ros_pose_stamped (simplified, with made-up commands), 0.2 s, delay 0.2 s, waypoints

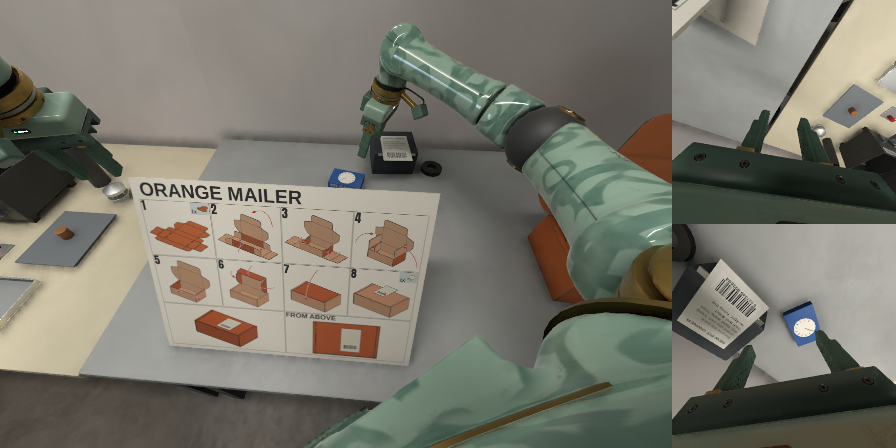R 625 -395 122, 16 9 -98, -53 85 0, 84. L 646 132 233, 23 -9 -97, 34 94 -1, 40. Base. Camera 169 -38 501, 55 -31 -77, -49 -87 0
right_pose: {position: {x: 0.6254, y: -0.3951, z: 0.1223}, orientation: {x: -0.274, y: 0.957, z: 0.023, w: 0.089}}
right_gripper: {position: 0.0840}
left_pose: {position: {x: 0.6459, y: 0.1323, z: 0.2330}, orientation: {x: 0.170, y: 0.977, z: -0.025, w: 0.125}}
left_gripper: {position: 0.0401}
base: {forward: 0.0000, left: 0.0000, turn_left: 0.000}

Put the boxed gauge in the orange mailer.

right_pose: {position: {x: 0.6340, y: -0.3596, z: 0.0836}, orientation: {x: -0.340, y: 0.936, z: 0.033, w: 0.084}}
left_pose: {position: {x: 0.6460, y: 0.1320, z: 0.2324}, orientation: {x: 0.170, y: 0.977, z: -0.022, w: 0.129}}
base: {forward: 0.0002, left: 0.0002, turn_left: 0.000}
